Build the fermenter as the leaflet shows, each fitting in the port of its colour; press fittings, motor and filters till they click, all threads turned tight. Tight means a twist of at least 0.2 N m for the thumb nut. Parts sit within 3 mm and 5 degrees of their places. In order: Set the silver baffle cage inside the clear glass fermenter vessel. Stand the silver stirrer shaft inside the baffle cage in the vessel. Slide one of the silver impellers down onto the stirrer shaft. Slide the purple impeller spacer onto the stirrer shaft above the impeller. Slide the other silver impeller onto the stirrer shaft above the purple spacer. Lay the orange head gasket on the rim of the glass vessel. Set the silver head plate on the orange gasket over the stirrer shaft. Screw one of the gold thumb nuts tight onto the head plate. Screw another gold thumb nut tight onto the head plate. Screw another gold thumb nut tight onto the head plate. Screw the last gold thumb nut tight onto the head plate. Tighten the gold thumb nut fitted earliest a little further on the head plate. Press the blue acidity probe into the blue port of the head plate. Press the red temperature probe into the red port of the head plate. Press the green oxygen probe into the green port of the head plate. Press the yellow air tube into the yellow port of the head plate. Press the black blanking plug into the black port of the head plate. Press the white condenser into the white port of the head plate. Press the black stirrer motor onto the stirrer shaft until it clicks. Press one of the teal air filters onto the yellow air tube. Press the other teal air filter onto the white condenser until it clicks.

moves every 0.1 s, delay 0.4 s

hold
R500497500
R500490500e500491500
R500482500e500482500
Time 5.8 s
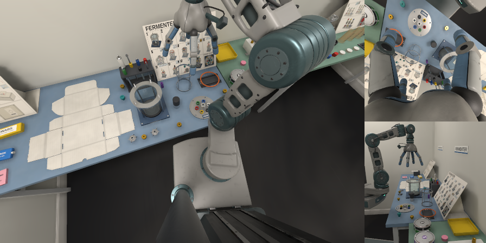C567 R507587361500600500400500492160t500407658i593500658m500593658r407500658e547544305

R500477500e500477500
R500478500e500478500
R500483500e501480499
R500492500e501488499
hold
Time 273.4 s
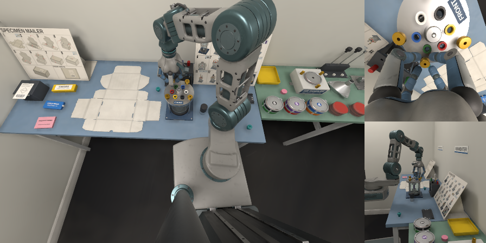C567 R485639373500600500401500486033t500474657i526500657m500526658r474500658e530545325

R500500500500442501500
R501500500500442501500
R501500500500445500500
R500500500500465500500
R499500500500487500500
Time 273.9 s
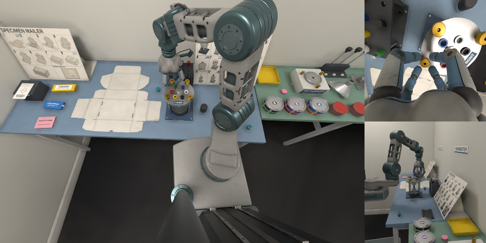C567 R485639373500600500464500407033t500474657i526500657m500526658r474500658e532546326

hold
hold
hold
R500500500500500500500
Rt500504500i495500500m500494500r505500500
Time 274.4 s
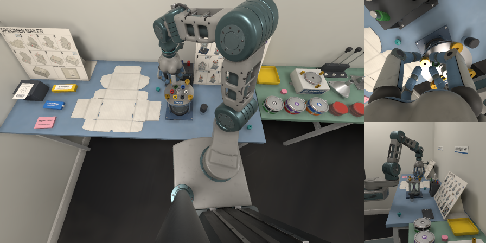C567 R485639373500600500526500404033t500474657i526500657m500526658r474500658e533547326

hold
Rt500504500m500494500r505500500
Rt500504500i495500500m500494500r505500500
Rt500504500i495500500m500499499r505500500
Rt500502499i496500498m500495497r505500498
Rt500507496i488500493m500486492r513500493
Rt500513493i480500488m500477488r521500488
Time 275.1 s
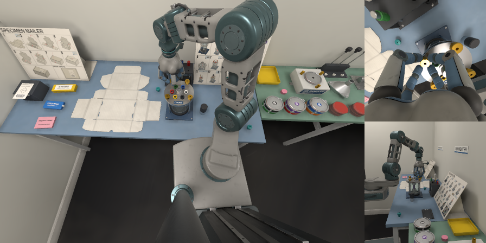C567 R485639373500600500526500404023t500478657i522500658m500520658r479500658e533547326

R501500500500507500500t500514493i478500488m500476487r522500487
R501500500500521500500m500477488
R501500500500536500500m500478488
R501500500500549500500
R501500500500557500500e501500500
R501500500500560499500
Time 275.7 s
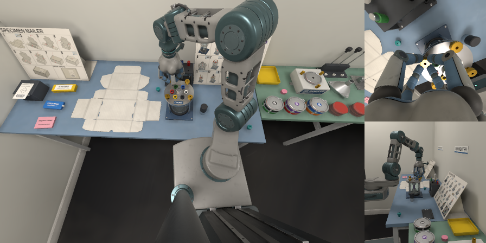C567 R485640373500600500519500402020t500480657i519500657m500518657r481500657e533547326

R501500500500560499500
R501500500500560500500
R501500500500559500500
R501500499500559500500
R501500499500560499500
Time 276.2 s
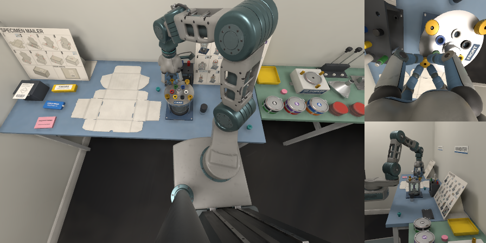C567 R485640373500600500432500427020t500480656i519500657m500519657r481500657e532547326

R501500499500560499500
R501500499500560500500
R501500499500559500500
R501500499500559500500
R501500499499560500500
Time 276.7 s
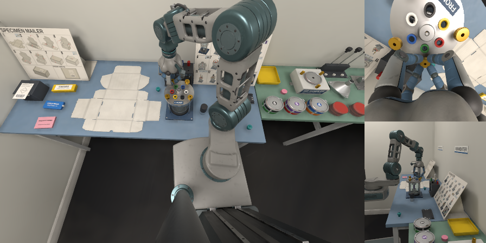C567 R485640373500600500404500527020t500480656i519500657m500519657r481500657e531545325

R501500499499560500500
R501500499500559500500e497499498
R501500499500559499500
R500500499500560500500
R500500499500560500500
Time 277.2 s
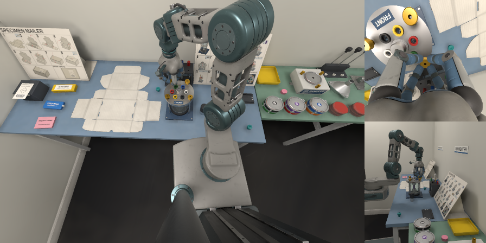C567 R485640373500600500479500598020t500480656i520500657m500519657r481500657e528545323

R500499499500559500500
R500500499500559500500
R500500499500560500500
R500499499500560500500
R500499500500559500500
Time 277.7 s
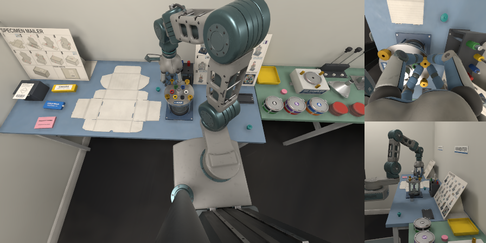C567 R485640373500600500576500565020t500480656i520500657m500519657r481500657e526544321

R500499500500546500500
R500499500500524500500
hold
hold
hold
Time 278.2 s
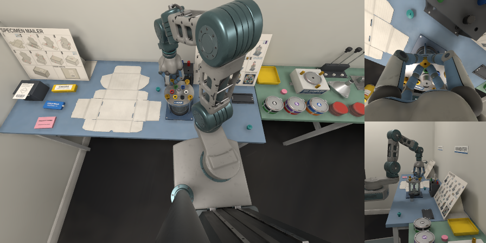C567 R486640373500600500593500464020t500480656i519500657m500519657r481500657e521544318

R500499500500496500500t500506497i489500495m500489495r511500495
R500499500500491500500t500499500i499500500m500499500r499500500
R500500500500480500500t500498500i502500500m500502500r498500500e506501503
R500500500500467500500t500496500i504500500m500504500r496500500
R500500500500455500500
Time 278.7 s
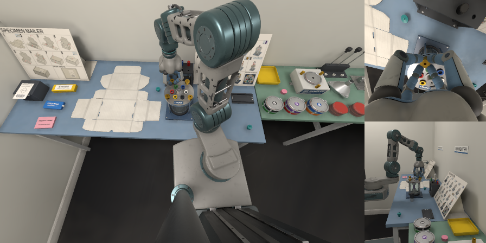C567 R485640373500600500589500454020t500480656i520500657m500519657r481500657e520544318

R500500500500448500500
R500500500500445500500i502500500m500503500r498500500
R501500500500444500500m500503500r498500500
R500500500500443500500t500499501
R500500500499443500500i501500500
